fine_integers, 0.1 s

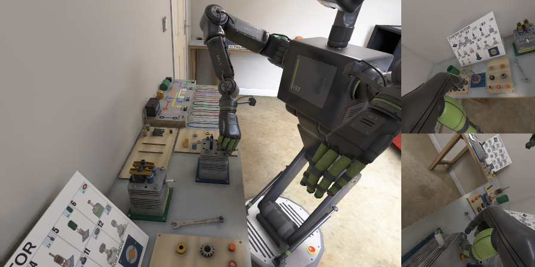R 406 -21 131, 26 -3 -97, 17 98 2, 8, tips 15 30 124, 15 64 125, 7 43 75, -9 41 66, -21 39 59. L 405 344 339, 0 0 -100, -100 0 0, 96, tips 15 12 123, 21 -106 124, 4 -106 125, -13 -107 122, -28 -104 102. Base. Camera 780 530 652, -36 -74 -56, -90 43 2
40575,-2119,13139,2555,28700,-96,843,1480,3005,12430,1515,6361,12547,659,4335,7456,-950,4067,6606,-2090,3941,5931,40495,34438,33889,22200,-22183,-2,9600,1500,1200,12308,2112,-10566,12424,398,-10620,12530,-1256,-10690,12154,-2816,-10436,10223,0,0,0

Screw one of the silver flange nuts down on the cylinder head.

40583,-2122,13132,2561,28698,-110,216,1480,3506,12430,1515,5861,12547,654,4341,7473,-952,4070,6623,-2158,3939,5886,40498,34437,33886,22196,-22181,-2,9600,1500,1196,12309,2112,-10565,12424,398,-10618,12530,-1256,-10691,12154,-2816,-10435,10223,-3,-1,2
